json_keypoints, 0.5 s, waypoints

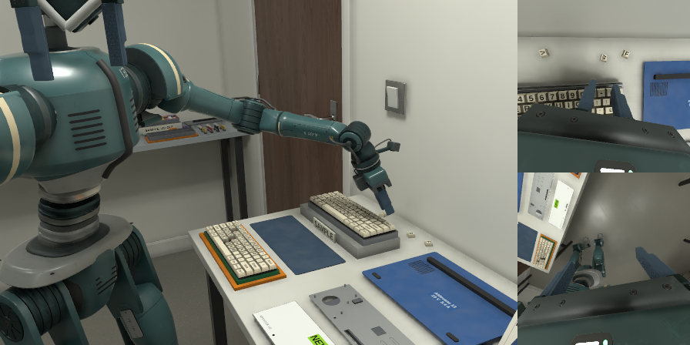R 330 -254 552, 0 0 -100, 0 -100 0, 110. L 546 487 95, 34 18 -92, 52 -86 2, 28. Base. Camera 751 -693 599, -41 86 -32, 91 41 -6
{"right": {"points": [329.4, -254.0, 671.7, 329.5, -189.0, 551.8, 329.5, -319.0, 551.7]}, "left": {"points": [505.0, 465.2, 205.2, 558.7, 466.4, 95.2, 534.0, 507.4, 94.0]}, "base": [0.0, 0.0, 0.000]}

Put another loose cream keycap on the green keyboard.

{"right": {"points": [329.8, -254.0, 671.3, 329.8, -188.9, 551.3, 329.8, -318.9, 551.3]}, "left": {"points": [552.8, 500.1, 143.5, 613.5, 506.0, 37.4, 590.5, 548.0, 37.4]}, "base": [0.1, 0.0, 0.000]}
